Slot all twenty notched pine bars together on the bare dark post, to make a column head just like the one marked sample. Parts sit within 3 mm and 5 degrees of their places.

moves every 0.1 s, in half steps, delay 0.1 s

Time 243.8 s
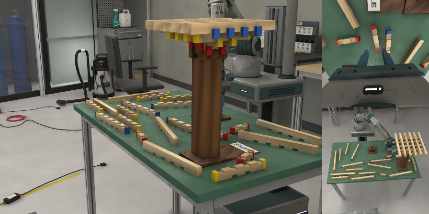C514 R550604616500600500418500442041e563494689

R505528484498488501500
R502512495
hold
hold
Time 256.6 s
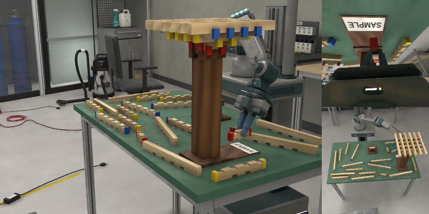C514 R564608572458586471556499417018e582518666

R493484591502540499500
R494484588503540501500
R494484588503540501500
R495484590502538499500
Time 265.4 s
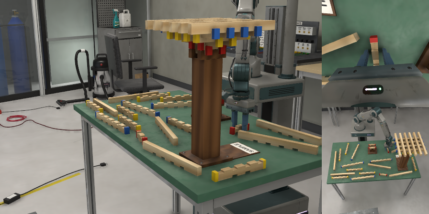C514 R575623628500600500440500580041e588493678

R500500500500500500460
R500500500
hold
hold
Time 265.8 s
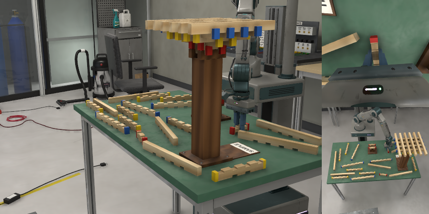C514 R575624628500600500440500580018e588493678

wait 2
R499476503
R498450508
R489426525500504500500
R480418546502506499500
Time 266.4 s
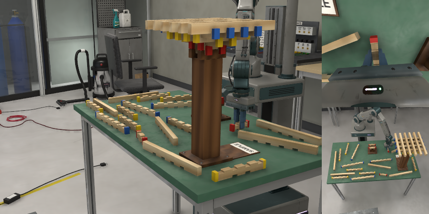C514 R575619629499600500440500580018e589490681

R471418562502506499500
R467426573500506500500
R465432577500508500500
R462438580502508499500
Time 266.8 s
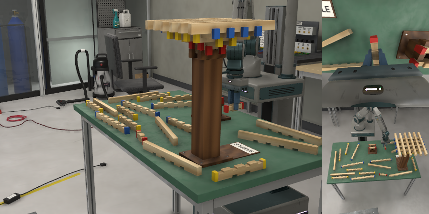C514 R570602641500600500443500582018e588476695

R461446586502508499500
R460458589500508500500
R459478591501508502500
R461500586503506501500
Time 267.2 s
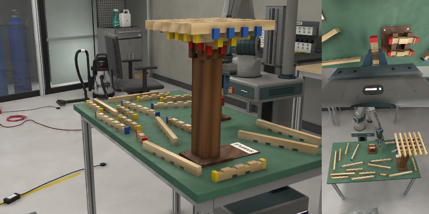C514 R562591658500600499448501586018e588466711

R471522559502504499500
R485532531
R494524510
hold
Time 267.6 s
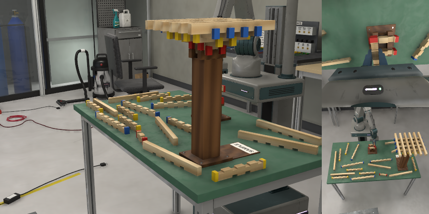C514 R556594671500600500451500587018e585465716

hold
hold
R500510500500502500500
R500518500
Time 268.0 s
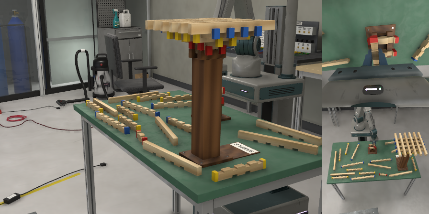C514 R556595672500600500451500587018e585465715

R500520500
R500516500
R500516500
R500514500
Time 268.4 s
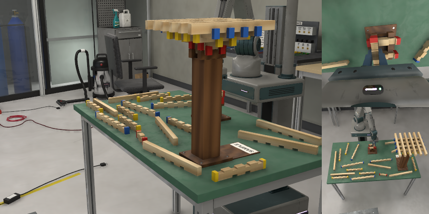C514 R556599672500600500452500588018e583467713

R500510500
R500508500
hold
hold
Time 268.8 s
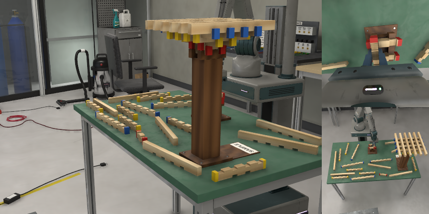C514 R556601672500600500452500588018e582468711

hold
R500500500500500500523
hold
hold
hold
